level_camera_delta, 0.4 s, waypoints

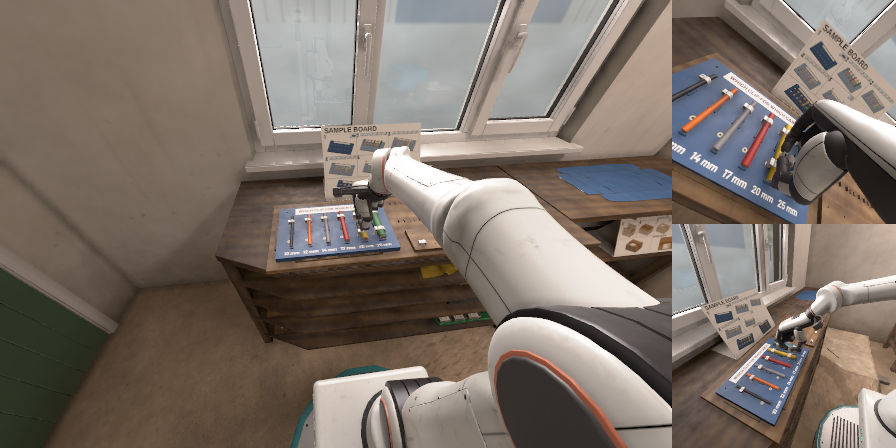R 81 484 544, 1 100 -1, -12 1 99, 0, tips 25 51 154, 26 81 156, 9 64 89, -14 60 80, -31 60 72. Base. Head -7 42. Camera 578, 0 67 74, 100 0 0

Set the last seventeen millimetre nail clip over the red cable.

R440520494500500502500t501506498i501494498m500500500r500500499l501500500 B500500500 E500500
